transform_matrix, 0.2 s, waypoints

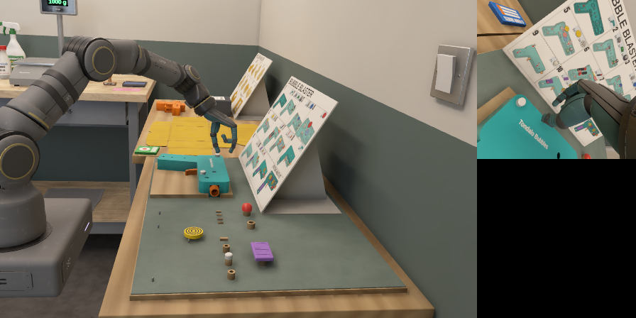R 497 371 88, 2 -18 -98, 100 -1 2, 12, tips 17 22 105, 13 58 105, 5 37 63. Base. Camera 402 -820 442, 11 95 -30, 99 -10 5
matrix: 0.015 1.000 0.023 0.497 0.984 -0.010 -0.176 0.371 -0.176 0.025 -0.984 0.088; gripper: 0.012; thumb: 0.017 0.022 0.105; index: 0.013 0.058 0.105; middle: 0.005 0.037 0.063
base: 0.000 0.000 0.000

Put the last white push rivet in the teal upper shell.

matrix: 0.097 0.995 0.008 0.492 0.980 -0.094 -0.178 0.290 -0.176 0.025 -0.984 0.090; gripper: 0.014; thumb: 0.013 0.021 0.104
